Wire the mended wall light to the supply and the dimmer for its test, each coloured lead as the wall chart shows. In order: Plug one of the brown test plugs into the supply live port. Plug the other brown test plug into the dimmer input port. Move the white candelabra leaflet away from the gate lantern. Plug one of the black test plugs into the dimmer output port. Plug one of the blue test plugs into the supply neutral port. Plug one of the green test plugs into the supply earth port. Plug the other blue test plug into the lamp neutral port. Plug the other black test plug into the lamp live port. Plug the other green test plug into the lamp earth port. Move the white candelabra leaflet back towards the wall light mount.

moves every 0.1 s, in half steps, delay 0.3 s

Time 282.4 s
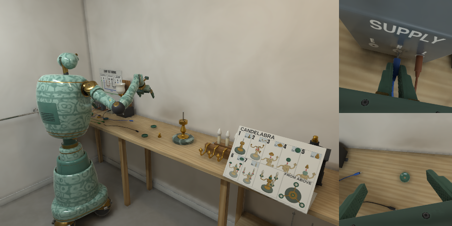C518 R456606695522578559593500465110e415603610 L296671843537582543576500435011e226616768

L515498510
L515498510
L515498510
L517498511500502500500
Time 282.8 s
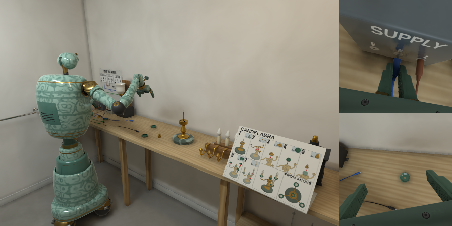C518 R456605695522578559594500465110e415603610 L297671845537582543576500435011e228616768

hold
L511498505
hold
hold
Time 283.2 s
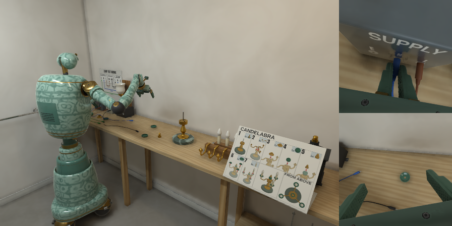C518 R456605695522578559594500465110e415603610 L298671846536583543576500435011e231615769

L509498504
L506498502
L503498499
L502498497
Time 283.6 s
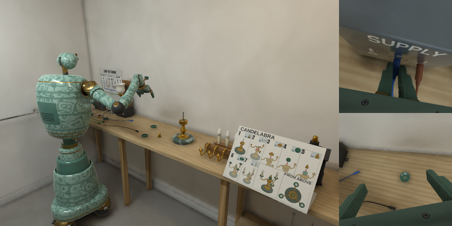C518 R456605695522578559594500465110e415603610 L298671846536583542576501435011e231615770

L501498496
hold
hold
L501498496498500499516
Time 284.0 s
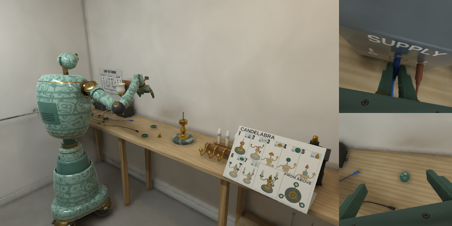C518 R456606695522578559593500464110e415603610 L298671846536583543576501435011e230615769

hold
L499498497
hold
L498498499
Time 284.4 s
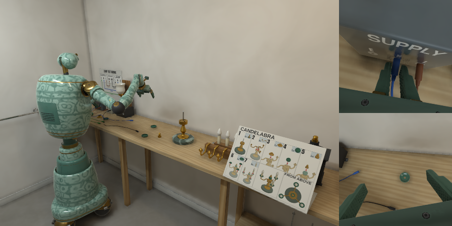C518 R456606695522578559593500464110e415603610 L298671846536583543576500435028e230615769

L496490495
L490476486500502500504
L483452465500506500500
L479434441500514500500
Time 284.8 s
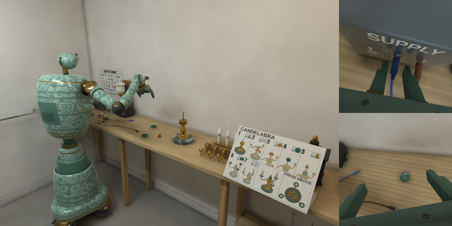C518 R456606695522578559593500465110e415603610 L298671846537583542576500435027e230615769

L488436423500524500500
L500448413500534500500
L511464411500540500500e451478487
L517474413500540500500
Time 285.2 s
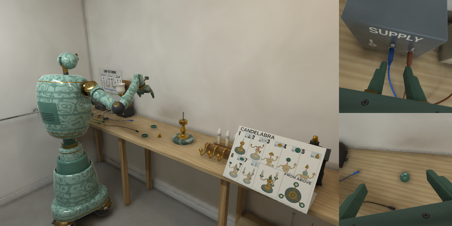C518 R456606695522578559594500465110e415603610 L294660837539583540571500430031e220613768

L520480415500540500500
L522486412500542500500
L524490413498540499500
L523492414498540499500
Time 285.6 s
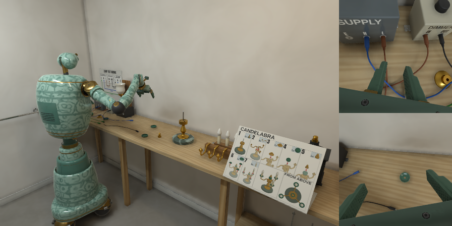C518 R456606695522578559594500465110e415603610 L297653819549582529550501414031e210609765

L526494414500540500500
L527496415500540500500
L528498413500540500500
L527500415498540499500
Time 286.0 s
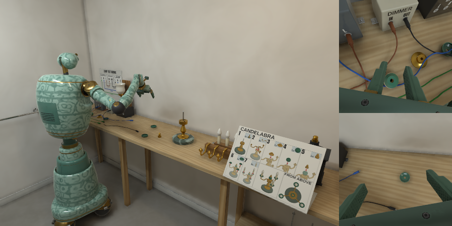C518 R456606695522578559594500465110e415603610 L302651801555582514524501403031e206608763

L528502413497540501500
L527502415499540502500
L527504415500540500500
L529506416500540500500
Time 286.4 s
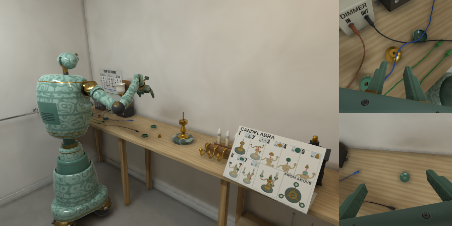C518 R456606695522578559593500465110e415603610 L307650784557582498496500400031e207609763

L529510416500540500500
L532514416500540500500
L534520415498538499500
L537528419498536499500
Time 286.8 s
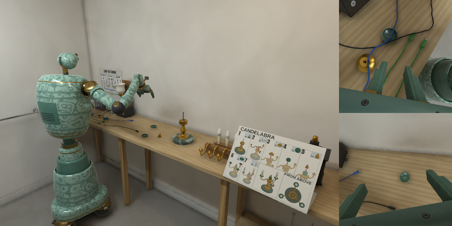C518 R456606695522578559593500465110e415603610 L314651766554582482467500406031e212612764

L536538435500524500500
L532542452500512500500
L518528473
L507510490
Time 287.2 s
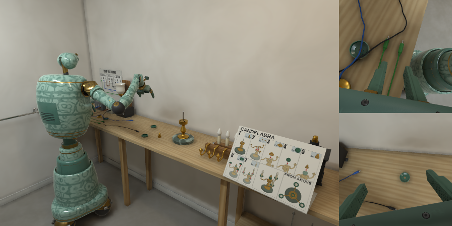C518 R456606695522578559593500464110e415603610 L321656749548582467443500418031e221617766

hold
hold
L512516493500502500500
L523536484
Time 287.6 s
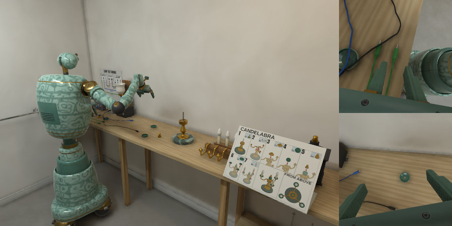C518 R456606695522578559594500465110e415603610 L325661744547582466441500419031e227621765

L531548478500504500500
L531548478500506500500
L530546477
L524542478500502500500
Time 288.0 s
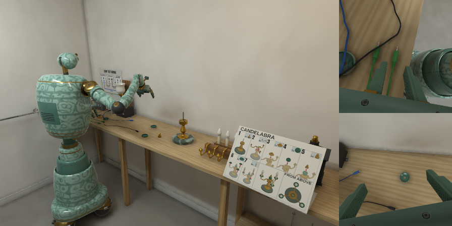C518 R456606695522578559593500465110e415603610 L328666742546582465440500420031e229624764

L520534484
L512526489
L507518493
L505514496
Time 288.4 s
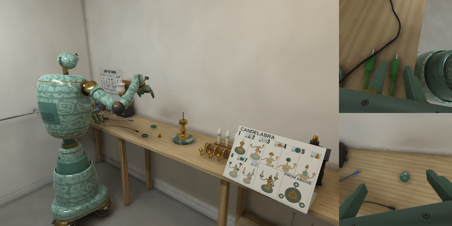C518 R456606695522578559593500465110e415603610 L334676737545582463437500422031e236630761

hold
hold
hold
L500504500502500501469
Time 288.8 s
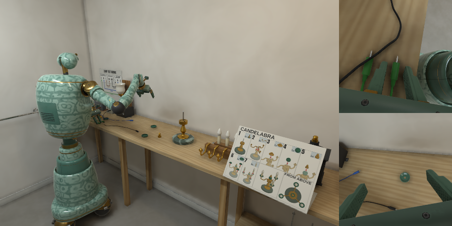C518 R456605695522578559594500465110e415603610 L335679736545582464437500422031e238632759

L497500501
L499498502
hold
hold
hold
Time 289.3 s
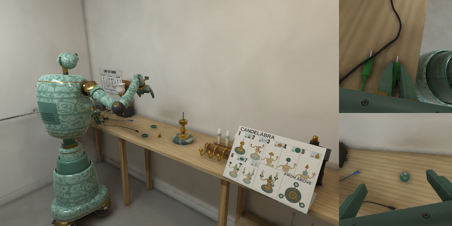C518 R456606695522578559593500465110e415603610 L335679736545582464437500422012e238632759

L498476499
L497450501
L493424507
L486408510
L480398516
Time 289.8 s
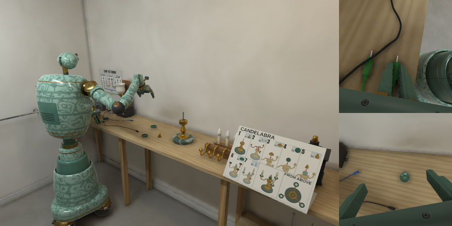C518 R456606695522578559593500465110e415603610 L335677736545582464437500422012e238631760

L476396522
L470398531e476440532
L464400536498500499500
L458404542498494499500
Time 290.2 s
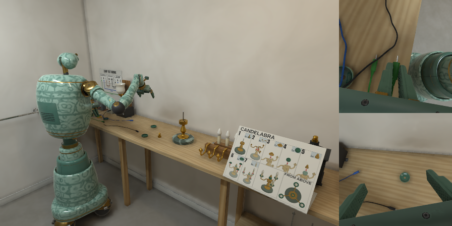C518 R456606695522578559594500465110e415603610 L333659739545582465438501422012e236621767

L455408547499488502500
L450412554499486502500
L450418558498484499500
L445424562498482499500
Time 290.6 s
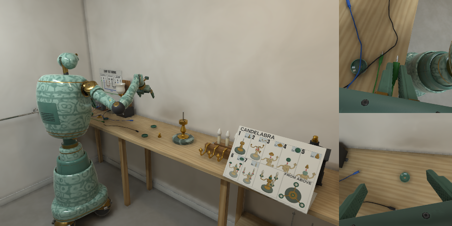C518 R456606695522578559594500465110e415603610 L325638746546582466439501420012e230609772

L443430565500480500500
L438434572500478500500
L437440574500476500500
L436448580500474500500
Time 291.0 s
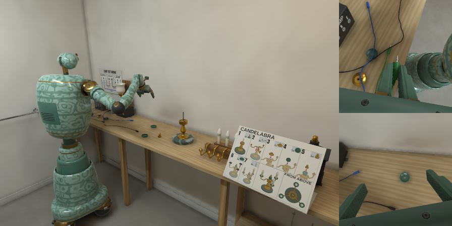C518 R456606695522578559594500465110e415603610 L315621758550582471449500414012e218596773

L434454581500474500500
L432462585500472500500
L433470587500468500500
L432480592500466500500
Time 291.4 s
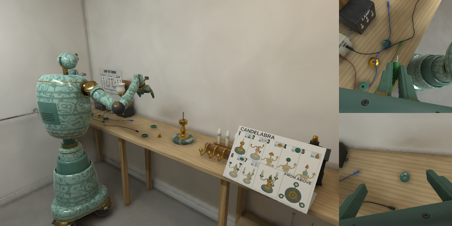C518 R456606695522578559594500465110e415603610 L302609774554582480465500406012e206588769

L434490593500464500500
L438502591500464500500
L441514590502462501500
L450526587502462501500
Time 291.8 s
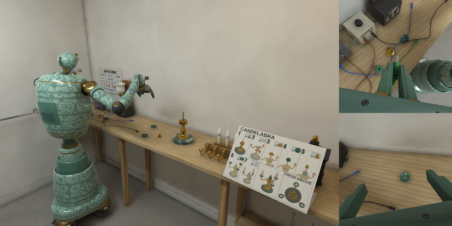C518 R456606695522578559594500465110e415603610 L288603792557582492486500401012e197584763

L458536582500460500500
L467548576500460500500
L472560572500460500500
L485574567502460501500
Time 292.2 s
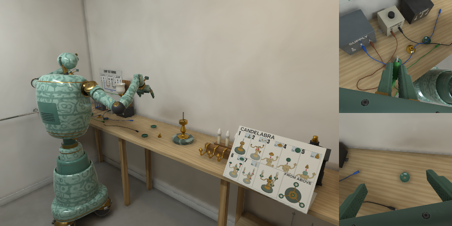C518 R456606695522578559594500465110e415603610 L275605811557582507513500401012e194584760

L495584562502460501500
L507594555500462500500
L517600547500464500500
L527602539500466500500
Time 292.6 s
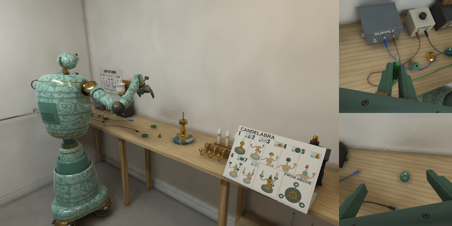C518 R456606695522578559594500465110e415603610 L269617826553582522540499408012e194588760

L536602533502470501500
L541602529502474501500
L546600528501478498500
L547596526501482498500
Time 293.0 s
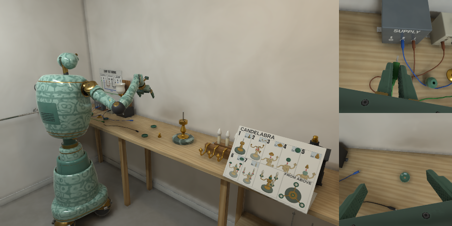C518 R456606695522578559593500465110e415603610 L271637836545582535562499422012e199595763

L547590526500486500500
L541576525502492501500
L532556521
L519530510
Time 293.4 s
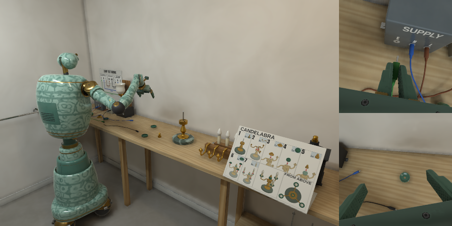C518 R456606695522578559593500465110e415603610 L280658842539582542574499433012e210605766

L509510501
hold
hold
hold
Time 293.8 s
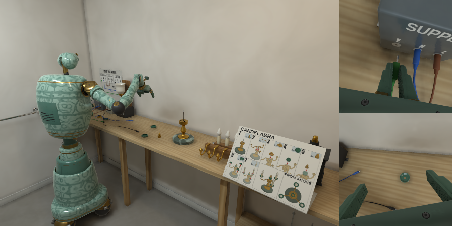C518 R456606695522578559593500465110e415603610 L286670847537582544576500436012e220611768

hold
L503502509
L507504519
L510504521501502498500
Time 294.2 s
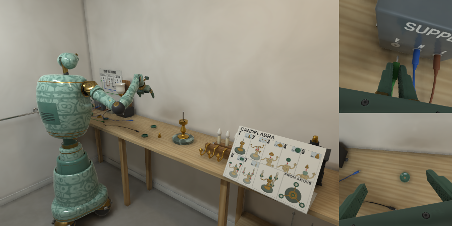C518 R456606695522578559593500465110e415603610 L286670847537582544576500435012e220611768

L508502517
L507500512
L506500509
L507500507
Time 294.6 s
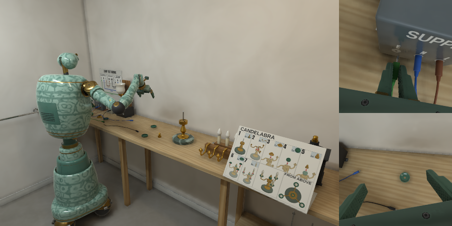C518 R456606695522578559593500465110e415603610 L288671850538582543576500435012e224612769

L506498509501500498500
L508498510
L510498514
L514498519504500498500
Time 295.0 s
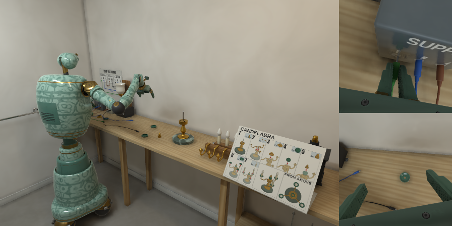C518 R456606695522578559594500465110e415603610 L289671852538582543576500434012e227612770

L519498522
L520498525504498498500
L523496527501498498500
hold
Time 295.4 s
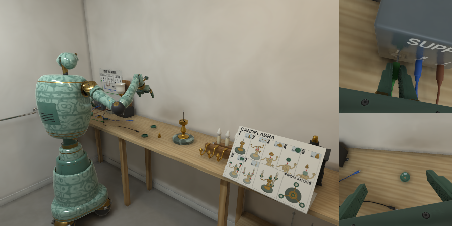C518 R455605694522578559594500465110e415603610 L289671852538582542575500434012e228612771

L502504504501500498500 B500500500
L501504503504500498500
hold
L504498501
